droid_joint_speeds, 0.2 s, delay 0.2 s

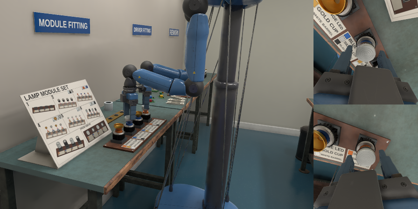R joints -37 -7 113 0 -106 19, 326 -32 906, 0 0 -100, 30 -95 0, 62. L joints -4 -9 115 0 -106 42, 373 197 906, 0 0 -100, 62 -79 -1, 62. Torso joints 779. Base. Camera 94 1486 1314, 11 -96 -25, -99 -12 4

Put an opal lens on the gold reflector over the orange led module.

[0.36, 0.08, 0.10, 0.00, -0.18, -0.53, 0.34, -0.04, -0.27, 0.43, -0.01, -0.16, 0.53, 0.34, -0.001, 0.000, 0.000, 0.00]
